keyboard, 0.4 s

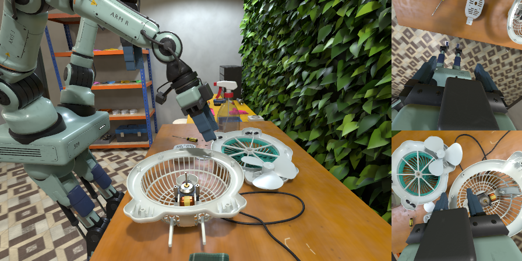R 33 180 497, 43 90 -2, -22 8 -97, 47. L -214 20 754, 0 100 0, -1 0 -100, 94. Camera 1111, -1 34 94, 100 4 0

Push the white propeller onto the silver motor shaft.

R> d83 f28 w13 e3 l7
